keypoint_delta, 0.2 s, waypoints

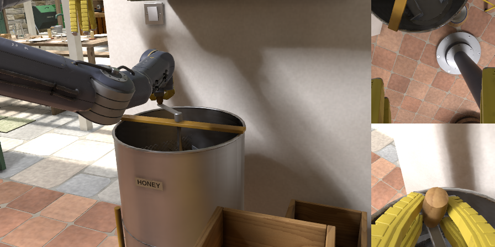R -106 333 1264, -6 57 82, 100 0 7, 20. L -288 98 1083, 0 100 0, 9 0 -100, 110. Camera 751, -1 33 94, 100 4 0

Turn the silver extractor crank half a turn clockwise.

R520501513542495508502495500 L500500500500500501500500501
